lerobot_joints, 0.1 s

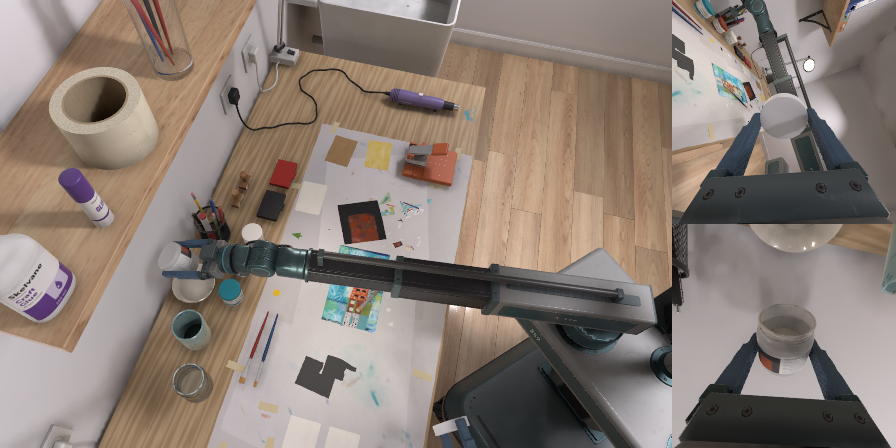R joints 38 180 169 1 -17 -1, 820 -775 174, 75 -59 -30, 62 79 0, 66. L joints -9 59 43 90 -96 165, 488 -141 247, -26 -97 0, -25 7 97, 66. Torso joints 519. Camera 741 -158 1252, -25 -41 -88, -87 50 1
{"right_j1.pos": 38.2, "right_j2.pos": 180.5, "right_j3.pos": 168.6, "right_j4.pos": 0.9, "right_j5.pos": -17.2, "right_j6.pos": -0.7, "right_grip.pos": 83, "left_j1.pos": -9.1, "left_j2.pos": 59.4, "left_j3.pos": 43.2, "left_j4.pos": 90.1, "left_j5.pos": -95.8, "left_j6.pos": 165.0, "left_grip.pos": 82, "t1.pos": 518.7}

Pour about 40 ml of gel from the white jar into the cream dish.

{"right_j1.pos": 38.2, "right_j2.pos": 182.6, "right_j3.pos": 170.9, "right_j4.pos": 0.9, "right_j5.pos": -15.4, "right_j6.pos": -0.9, "right_grip.pos": 70, "left_j1.pos": -9.1, "left_j2.pos": 59.4, "left_j3.pos": 43.3, "left_j4.pos": 90.1, "left_j5.pos": -95.8, "left_j6.pos": 165.0, "left_grip.pos": 69, "t1.pos": 518.7}
